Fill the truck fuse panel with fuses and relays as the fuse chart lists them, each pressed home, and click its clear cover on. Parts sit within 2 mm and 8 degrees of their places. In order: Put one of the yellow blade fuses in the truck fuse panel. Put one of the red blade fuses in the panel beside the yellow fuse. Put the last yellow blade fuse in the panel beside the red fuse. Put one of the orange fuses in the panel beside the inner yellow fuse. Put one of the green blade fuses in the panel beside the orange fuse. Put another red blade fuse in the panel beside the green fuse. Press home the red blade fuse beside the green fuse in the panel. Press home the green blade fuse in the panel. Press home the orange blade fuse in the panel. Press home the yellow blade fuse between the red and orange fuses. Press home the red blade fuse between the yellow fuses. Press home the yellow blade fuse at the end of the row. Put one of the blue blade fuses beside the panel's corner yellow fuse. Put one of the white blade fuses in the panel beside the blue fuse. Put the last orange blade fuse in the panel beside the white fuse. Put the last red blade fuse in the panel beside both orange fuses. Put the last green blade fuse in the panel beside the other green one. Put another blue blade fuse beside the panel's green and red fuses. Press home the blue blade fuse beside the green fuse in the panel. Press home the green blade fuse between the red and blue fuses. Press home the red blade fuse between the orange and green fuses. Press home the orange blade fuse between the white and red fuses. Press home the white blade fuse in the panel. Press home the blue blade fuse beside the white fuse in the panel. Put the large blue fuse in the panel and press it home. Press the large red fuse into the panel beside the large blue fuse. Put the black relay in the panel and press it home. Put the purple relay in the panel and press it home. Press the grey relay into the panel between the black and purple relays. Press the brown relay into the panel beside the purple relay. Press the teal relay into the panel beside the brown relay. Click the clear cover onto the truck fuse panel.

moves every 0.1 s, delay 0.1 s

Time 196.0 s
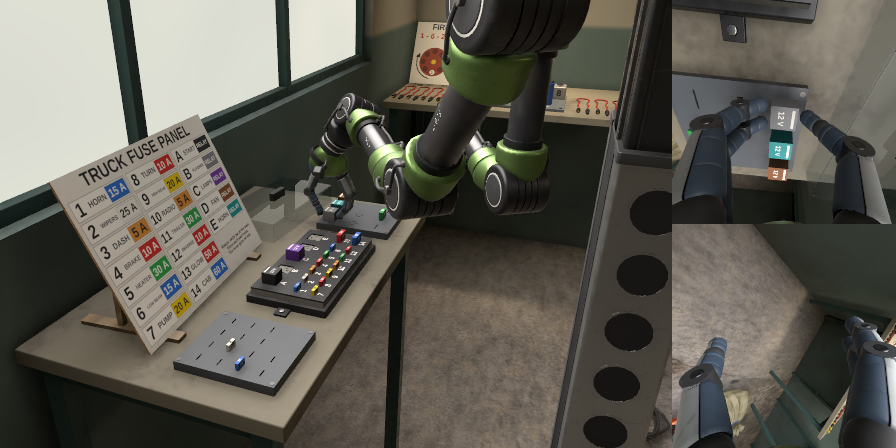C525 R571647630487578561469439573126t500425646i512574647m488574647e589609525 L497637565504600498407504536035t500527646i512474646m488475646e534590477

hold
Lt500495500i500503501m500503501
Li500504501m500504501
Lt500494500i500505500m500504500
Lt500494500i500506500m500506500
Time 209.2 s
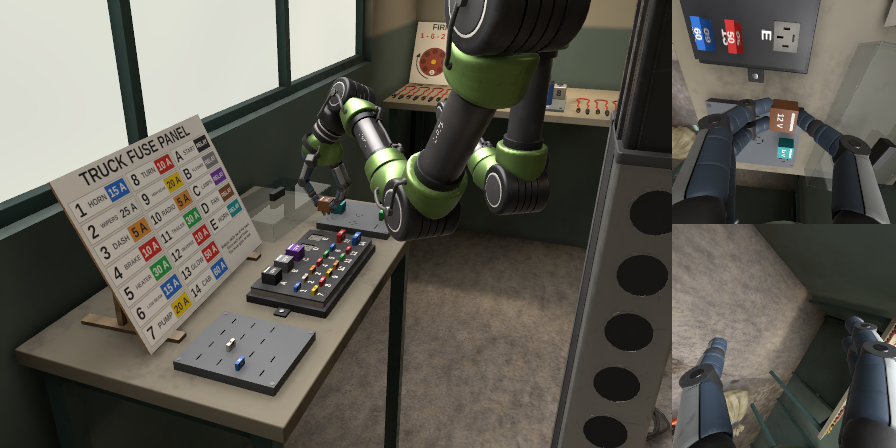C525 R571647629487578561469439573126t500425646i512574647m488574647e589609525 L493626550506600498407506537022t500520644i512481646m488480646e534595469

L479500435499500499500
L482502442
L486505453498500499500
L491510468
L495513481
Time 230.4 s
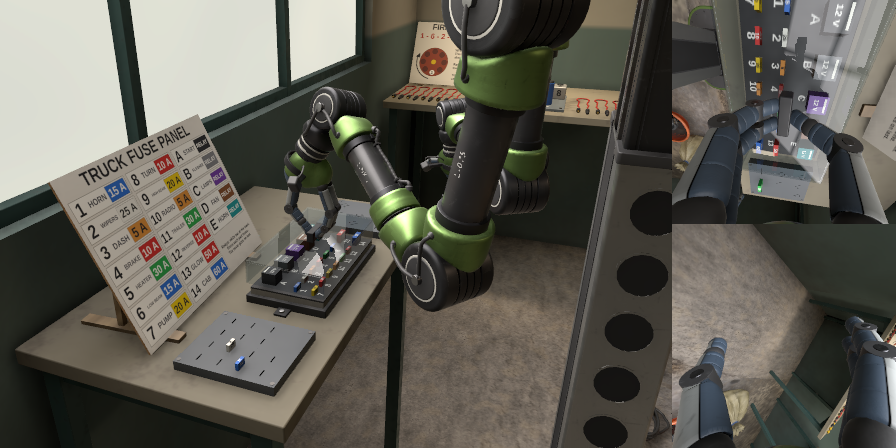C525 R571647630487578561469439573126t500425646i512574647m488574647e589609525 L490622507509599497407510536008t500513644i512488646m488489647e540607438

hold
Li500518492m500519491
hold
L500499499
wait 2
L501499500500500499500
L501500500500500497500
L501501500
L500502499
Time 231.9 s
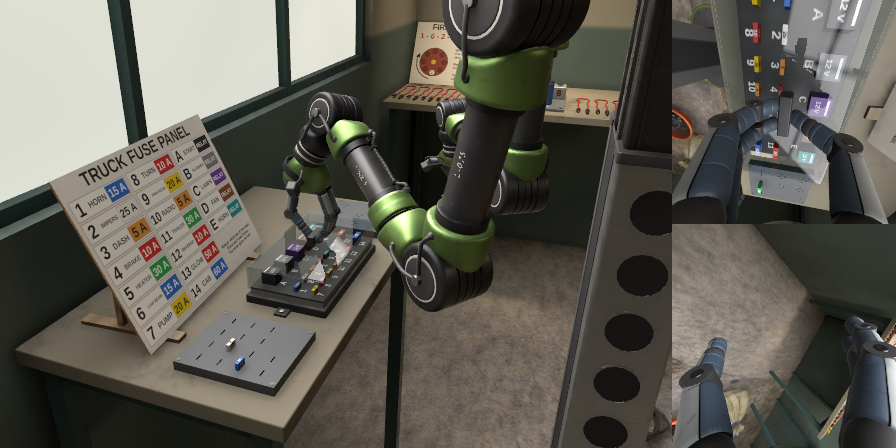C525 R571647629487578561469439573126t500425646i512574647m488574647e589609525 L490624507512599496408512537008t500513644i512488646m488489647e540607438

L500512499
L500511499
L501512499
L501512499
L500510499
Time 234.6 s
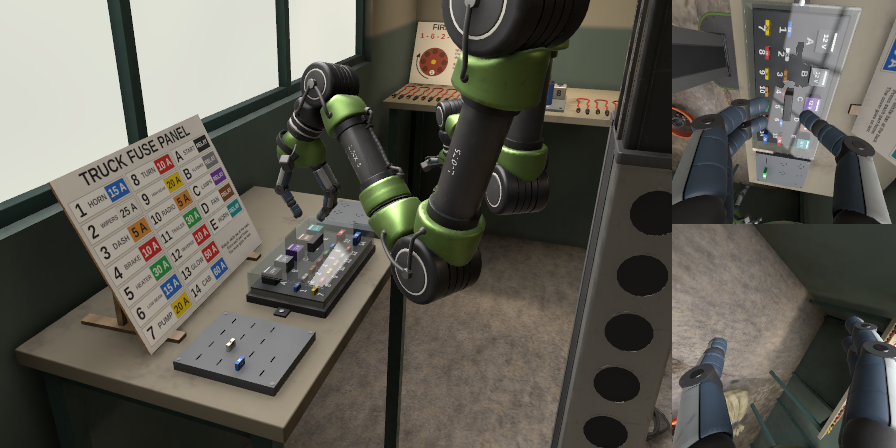C525 R571647630487578561469439573126t500425646i512574647m488574647e589609525 L488609501512599497408512536035t500526645i512474647m488475647e537606441

L497492490
hold
hold
hold
hold
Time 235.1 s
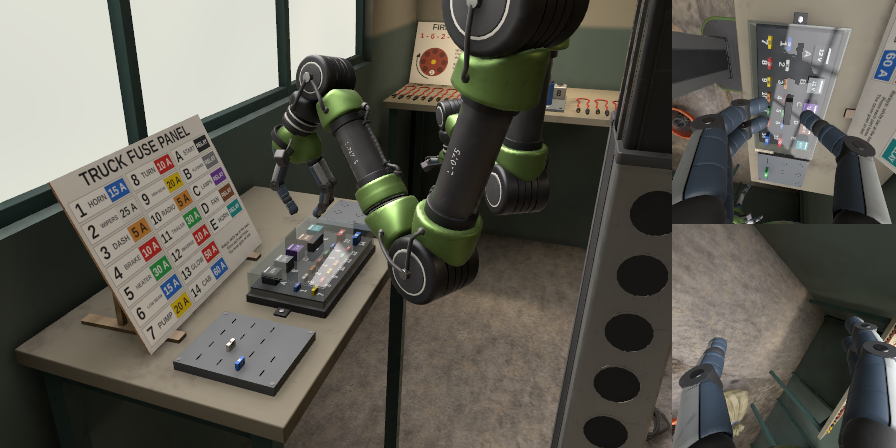C525 R571647629487578561469439573126t500425646i512574647m488574647e589609525 L487607498512599497408512537035t500526645i512474647m488475647e536606441

hold
hold
hold
hold
hold
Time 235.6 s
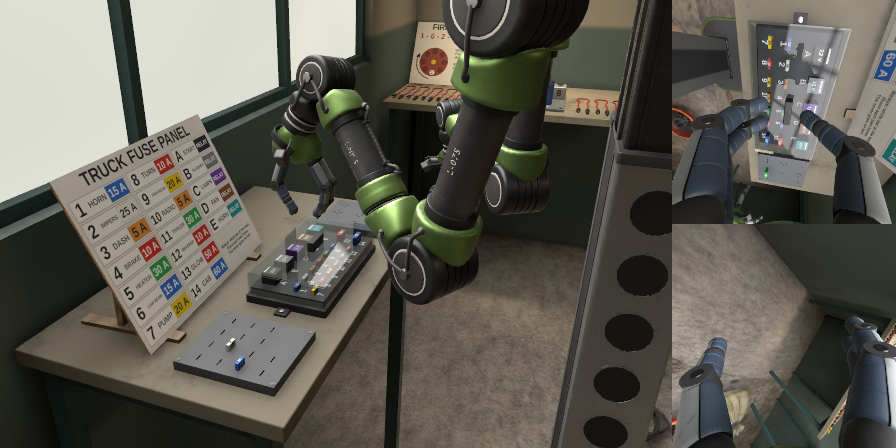C525 R571647629487578561469439573126t500425646i512574647m488574647e589609525 L487607498512599497408512537035t500526645i512474647m488475647e536606441

done
